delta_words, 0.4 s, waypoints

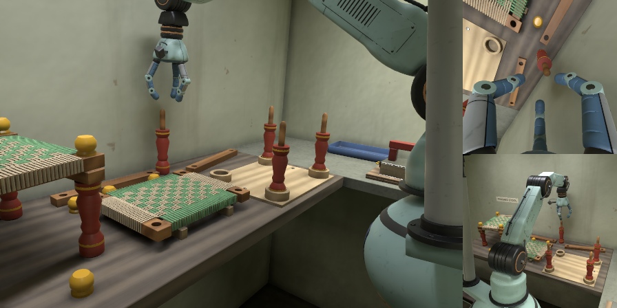R -167 94 977, -4 100 5, -78 -6 62, 56, tips 0 -36 146, 31 18 147, -31 18 147. Base. Camera 322, 1 25 97, 100 -5 0

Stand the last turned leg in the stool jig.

R left 16 down 12 near 6 tipaway 0 close 1t500500500i500500500m500500500 B500500500
